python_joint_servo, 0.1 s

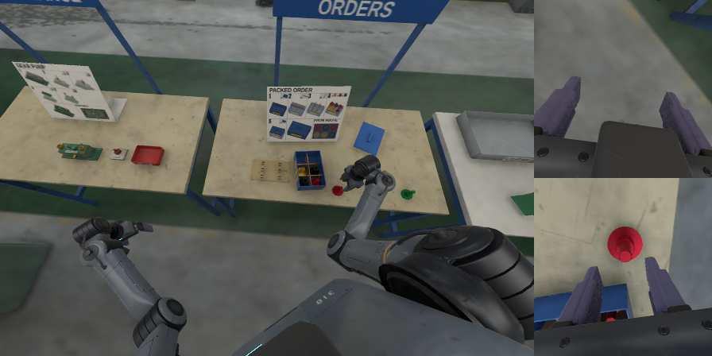R joints 4 -6 67 97 -65 -96 -64, 262 -502 103, 0 0 -100, -88 47 0, 50. L joints 21 7 21 70 -14 -93 -8, 527 418 135, 0 0 -100, 0 -100 0, 94. Torso joints 638. Base. Camera 208 -28 926, 31 -18 -93, -51 -86 0
right.servo_j([0.063, -0.108, 1.173, 1.689, -1.137, -1.679, -1.121])
right.gripper.move(0.050)
left.servo_j([0.364, 0.131, 0.360, 1.229, -0.236, -1.616, -0.146])
left.gripper.move(0.094)
torso.move(0.638)
base.move(0.000, 0.000, 0.000)

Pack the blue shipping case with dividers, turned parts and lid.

right.servo_j([0.055, -0.103, 1.171, 1.687, -1.135, -1.672, -1.121])
